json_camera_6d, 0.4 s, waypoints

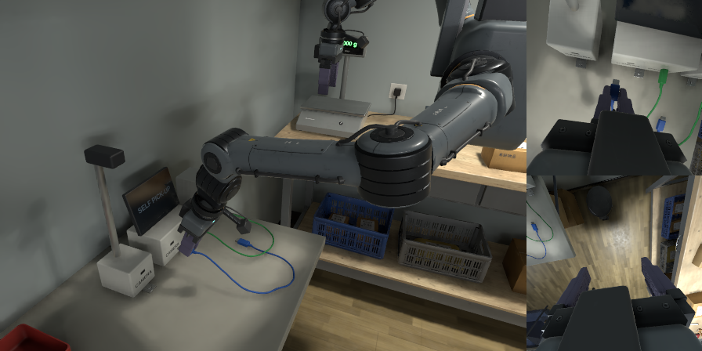R 190 -264 1063, -2 88 47, 38 -42 82, 94. L -169 161 819, -40 72 56, 39 -42 82, 16. Base. Camera 603, 2 -89 -46
{"right": {"position": [0.190, -0.264, 1.063], "rotation": [-0.925, -0.197, 0.326, 0.380, -0.423, 0.823], "gripper": 0.094}, "left": {"position": [-0.169, 0.161, 0.819], "rotation": [-0.828, -0.550, 0.113, 0.391, -0.419, 0.819], "gripper": 0.016}, "base": [0.000, 0.000, 0.000]}

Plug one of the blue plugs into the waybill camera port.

{"right": {"position": [0.190, -0.264, 1.063], "rotation": [-0.925, -0.196, 0.326, 0.380, -0.422, 0.823], "gripper": 0.094}, "left": {"position": [-0.199, 0.186, 0.789], "rotation": [-0.831, -0.546, 0.106, 0.382, -0.421, 0.823], "gripper": 0.000}, "base": [0.000, 0.000, 0.000]}
